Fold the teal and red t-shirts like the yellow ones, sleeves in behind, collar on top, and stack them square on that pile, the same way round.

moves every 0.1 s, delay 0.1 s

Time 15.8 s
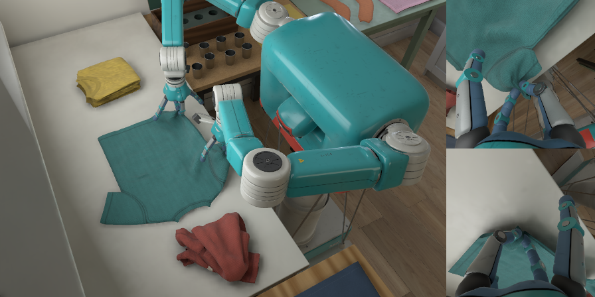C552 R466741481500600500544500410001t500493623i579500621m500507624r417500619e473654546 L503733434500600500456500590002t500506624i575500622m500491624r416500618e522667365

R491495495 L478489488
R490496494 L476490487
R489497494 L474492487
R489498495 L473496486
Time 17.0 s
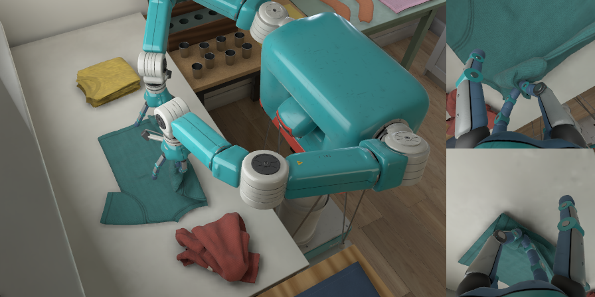C552 R452742474500600500544500410001t500493623i579500621m500507624r417500619e468657538 L470734418500600500456500590002t500506624i575500622m500491624r416500618e521672368

R495504498 L488511493
R497504498 L491512495
R498504499 L493511496
R498503500 L495511498
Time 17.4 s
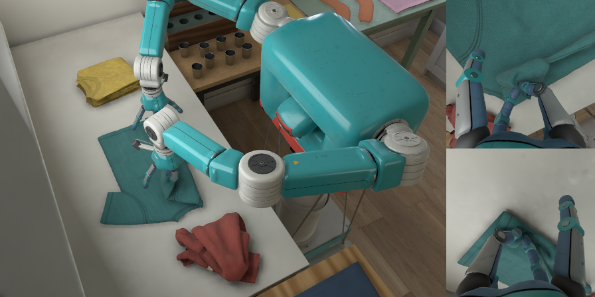C552 R450744472500600500545500410001t500493623i579500621m500507624r417500619e467658536 L464740415500600500456500590002t500506624i575500622m500491624r416500618e520676370

R499503500 L497510498
R500503500e499499497 L499509499
R500502500 L499507500
L500503500
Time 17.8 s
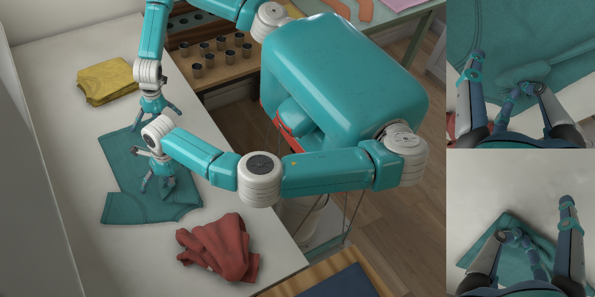C552 R449746472500600500544500410001t500493623i579500621m500507624r417500619e466658535 L463745414500600500456500590002t500506624i575500622m500491624r416500618e520679372

hold
L501499500
hold
L501498500
R501496501 L502494501
